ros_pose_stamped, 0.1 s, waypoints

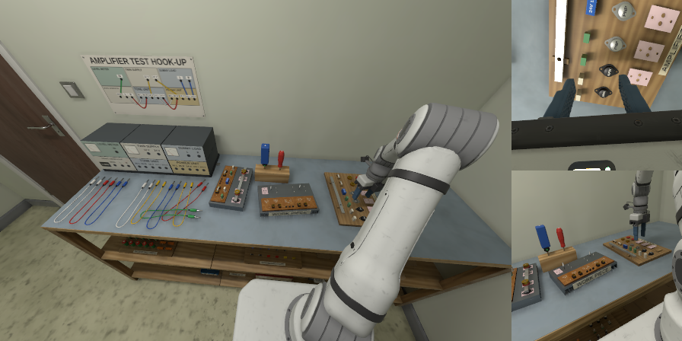R 530 -278 106, -1 1 -100, 27 -96 -1, 56. Base. Camera 6 157 717, 73 6 -68, 9 -100 0
pose: {position: {x: 0.5299, y: -0.2783, z: 0.1061}, orientation: {x: -0.990, y: -0.138, z: 0.004, w: 0.003}}
gripper: {position: 0.0563}
base: {forward: 0.0000, left: 0.0000, turn_left: 0.000}

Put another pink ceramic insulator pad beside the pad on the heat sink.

pose: {position: {x: 0.5287, y: -0.3347, z: 0.0965}, orientation: {x: -0.999, y: -0.054, z: 0.004, w: 0.002}}
base: {forward: 0.0001, left: 0.0001, turn_left: -0.001}
